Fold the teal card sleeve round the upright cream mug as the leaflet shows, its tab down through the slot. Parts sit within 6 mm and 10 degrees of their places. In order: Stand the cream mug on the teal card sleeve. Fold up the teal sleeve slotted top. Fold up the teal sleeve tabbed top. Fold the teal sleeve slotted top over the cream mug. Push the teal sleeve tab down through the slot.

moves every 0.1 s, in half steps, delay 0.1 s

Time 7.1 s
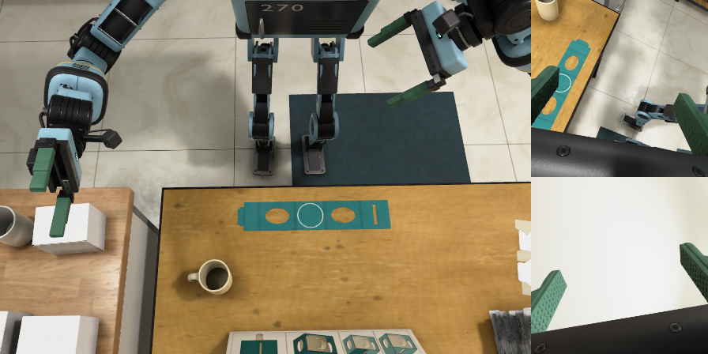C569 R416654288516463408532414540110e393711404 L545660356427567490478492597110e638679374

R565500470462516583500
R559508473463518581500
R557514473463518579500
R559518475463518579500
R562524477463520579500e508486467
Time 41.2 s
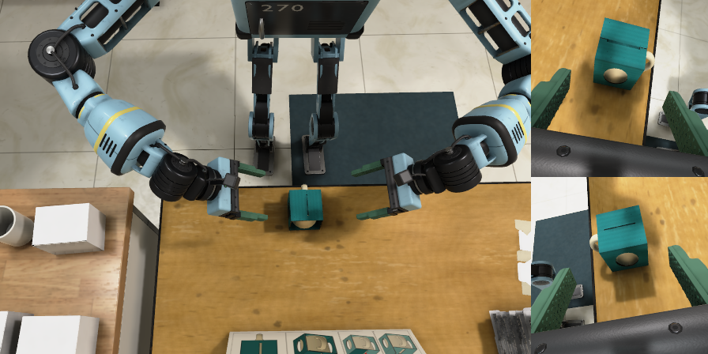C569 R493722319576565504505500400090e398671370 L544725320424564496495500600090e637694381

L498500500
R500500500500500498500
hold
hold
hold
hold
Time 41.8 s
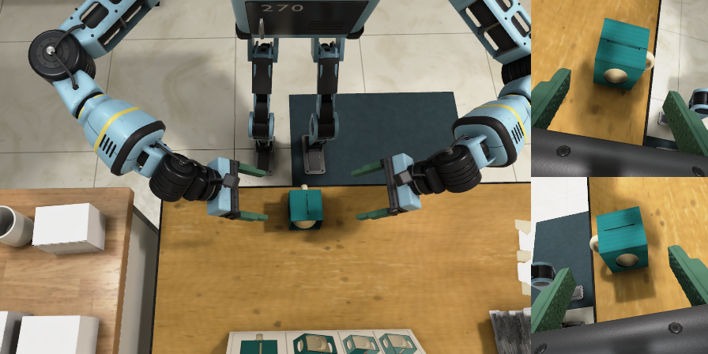C569 R493722319577564504505500400090e397672370 L544725320424564496495500600090e637694380

hold
hold
hold
hold
hold
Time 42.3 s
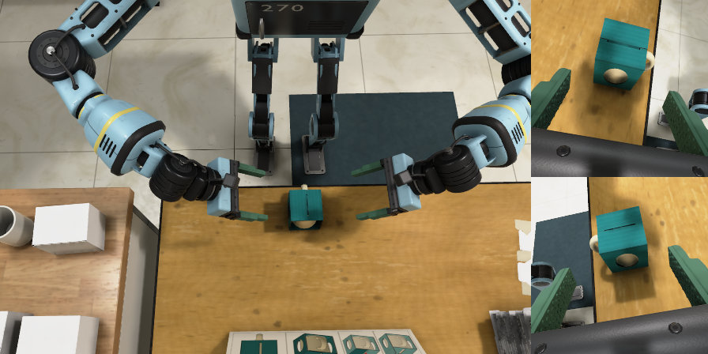C569 R493722319577564504505500400090e397672370 L544725320424564496495500600090e637694380

done
